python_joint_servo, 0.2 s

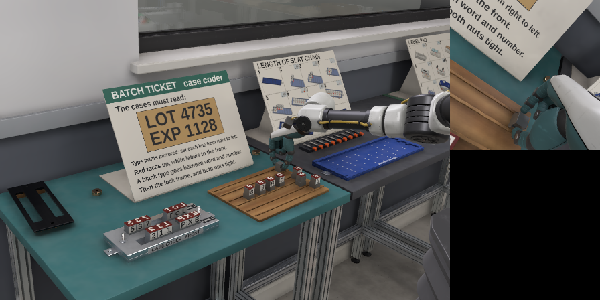R joints 7 59 55 48 -43 18, 366 -750 34, 0 0 -100, 74 -67 0, 13, tips 15 27 124, 15 67 126, 7 43 74, -10 40 66, -21 40 59. Torso joints 447. Base. Camera 427 636 637, 7 -92 -38, -99 -9 5
arm.servo_j([0.130, 1.023, 0.966, 0.845, -0.754, 0.317])
arm.gripper.move(0.013)
arm.move_thumb(0.015, 0.027, 0.124)
arm.move_index(0.015, 0.067, 0.126)
arm.move_middle(0.007, 0.043, 0.074)
arm.move_ring(-0.010, 0.040, 0.066)
arm.move_little(-0.021, 0.040, 0.059)
torso.move(0.447)
base.move(0.000, 0.000, 0.000)

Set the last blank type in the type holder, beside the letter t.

arm.gripper.move(0.007)
arm.move_thumb(0.015, 0.031, 0.124)
arm.move_index(0.015, 0.061, 0.126)
arm.move_middle(0.006, 0.043, 0.074)
arm.move_little(-0.021, 0.039, 0.059)
